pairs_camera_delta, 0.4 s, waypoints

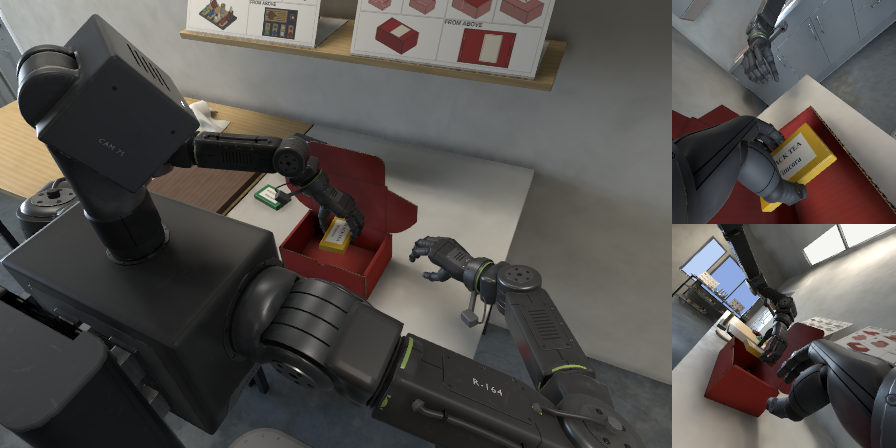R 167 82 889, -37 26 89, -57 -82 0, 27, tips 13 19 105, 17 59 106, 3 59 105, -10 60 102, -23 62 92. L 8 19 1004, 7 73 68, -93 -20 32, 51, tips 13 -8 105, 18 -71 105, 3 -71 105, -10 -72 102, -23 -75 92. Base. Camera 817, -8 -72 -69

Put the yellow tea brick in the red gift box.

R: position x=+0 y=+0 z=+0 rotation rx=+0.1 ry=+0.0 rz=-0.1 thumb thumb_x=+0 thumb_y=+0 thumb_z=+0 middle middle_x=+0 middle_y=+0 middle_z=+0 | L: position x=+32 y=+65 z=+47 rotation rx=+0.6 ry=+4.0 rz=+3.4 grip=-15 thumb thumb_x=+0 thumb_y=-22 thumb_z=-3 index index_x=-1 index_y=+12 index_z=-1 middle middle_x=+0 middle_y=+8 middle_z=-1 ring ring_x=+0 ring_y=+3 ring_z=+0 little little_x=+1 little_y=+0 little_z=+0 | base forward=+0 left=+0 turn_left=+0.0
